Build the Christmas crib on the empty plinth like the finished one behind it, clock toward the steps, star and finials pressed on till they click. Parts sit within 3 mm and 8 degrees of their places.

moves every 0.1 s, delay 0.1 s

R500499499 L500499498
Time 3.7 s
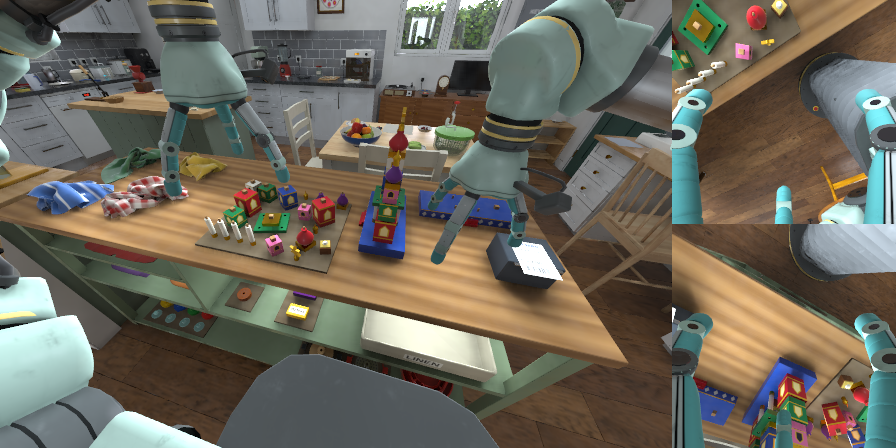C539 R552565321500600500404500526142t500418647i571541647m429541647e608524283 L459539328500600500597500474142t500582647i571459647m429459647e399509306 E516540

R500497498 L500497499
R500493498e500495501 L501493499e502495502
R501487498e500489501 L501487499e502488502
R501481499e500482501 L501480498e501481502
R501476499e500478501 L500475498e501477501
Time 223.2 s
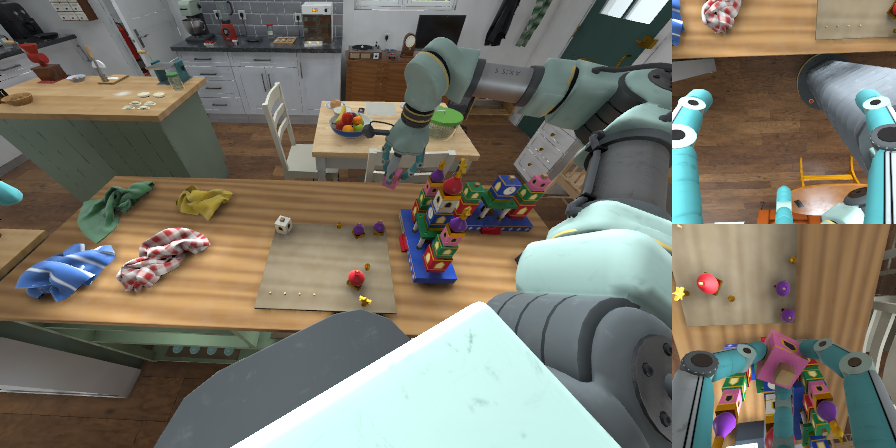C549 R537589370493599513555493584038t500472646i524512649m476513649e602535327 L403536278500600500590500545142t500582647i571459647m429459647e372506221 E474549

R536449512500514499500
R539452513500514499500
R543457514500514500500
R547463516500514500500
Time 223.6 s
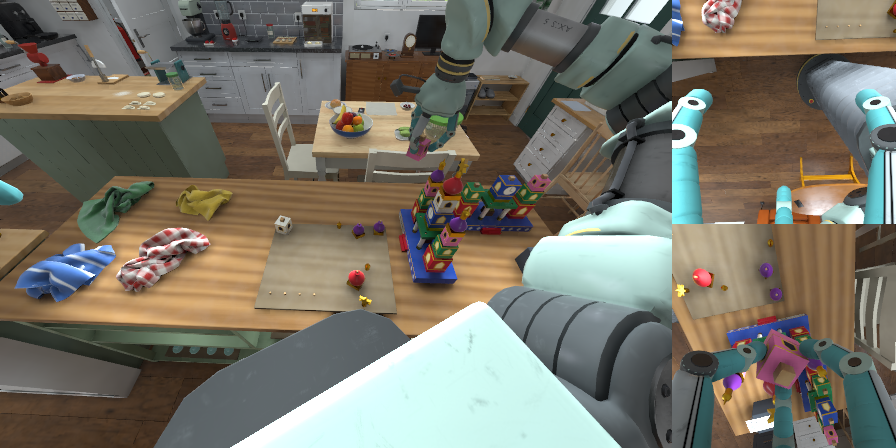C549 R549573374496599513567493574038t500472646i524512649m476513649e605530322 L403536278500600500590500545142t500582647i571459647m429459647e372506221 E474549

R552473517500515499500
R556483519500515499500
R557495520501514499500
R557505520501514499500
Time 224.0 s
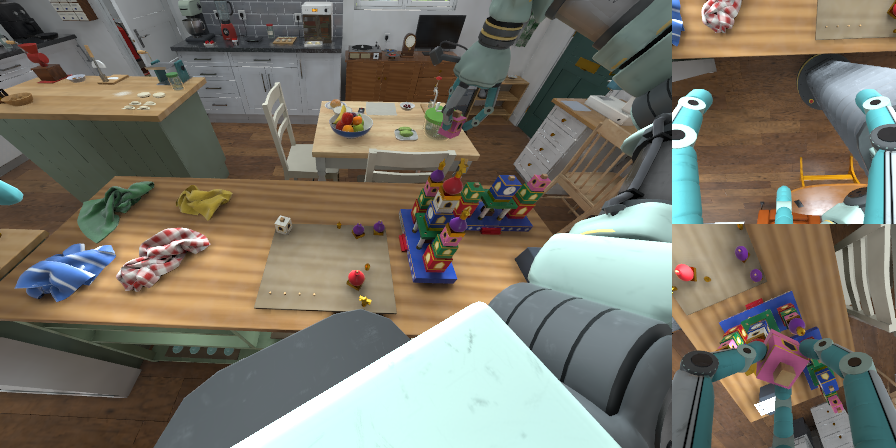C549 R571562382498599514581493558038t500472646i524512649m476513649e608527319 L403536278500600500590500545142t500582647i571459647m429459647e372506222 E474549

R555516518501514499500
R552524517500514499500
R548534516500514499500
R544539515500514499500
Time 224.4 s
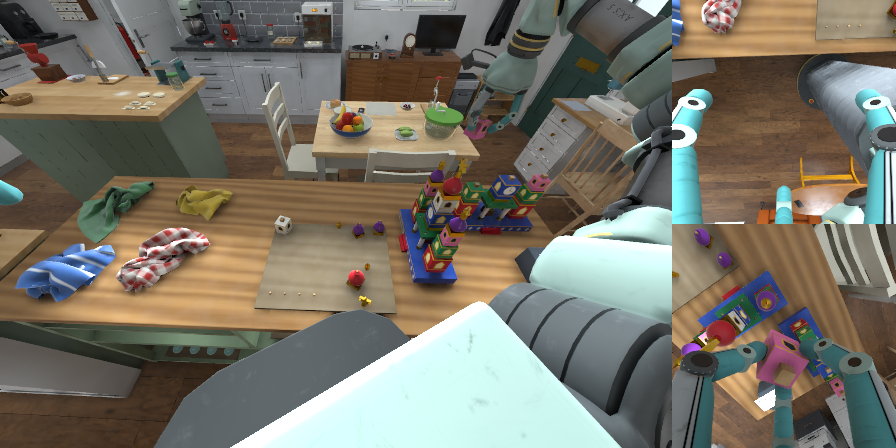C549 R591569390501599514590493543038t500472646i524512649m476513649e611530317 L403536278500600500590500545142t500582647i571459647m429459647e371506222 E474549

R539544513501515499500
R536546512501514499500
R534549510501514499500
R533549510501514499500
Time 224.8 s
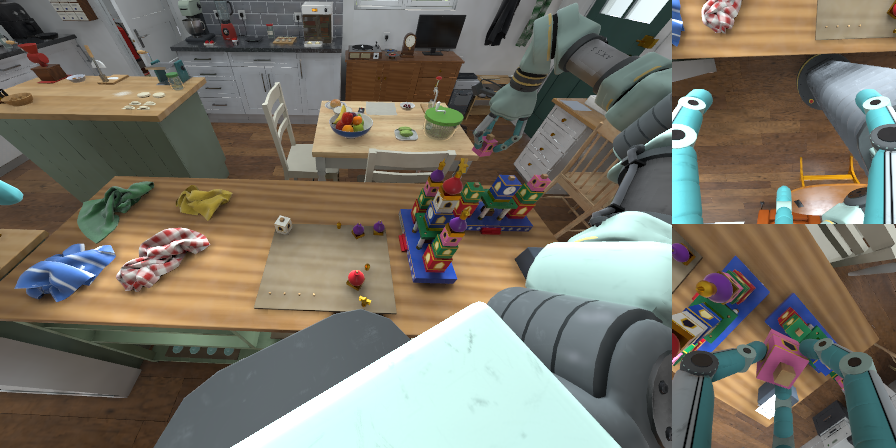C549 R606586396505599513596492525038t500472646i524512649m476513649e612537318 L403536278500600500590500545142t500582647i571459647m429459647e371506221 E474549

R529548509501514500500
R525545508500514500500
R519540505500513500500
R513534503501511499500
